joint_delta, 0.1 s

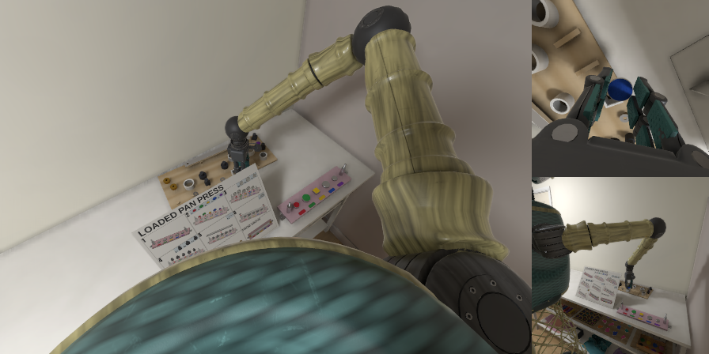R joints 102 28 43 101 -86 -48 9, 719 -136 84, 1 0 -100, -84 54 -1, 33. Torso joints 834. Base. Head -20 54. Camera 119 -26 852, 55 -20 -81, -34 -94 0

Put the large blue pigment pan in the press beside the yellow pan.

R514551476539479510419494 B500500500 E500500
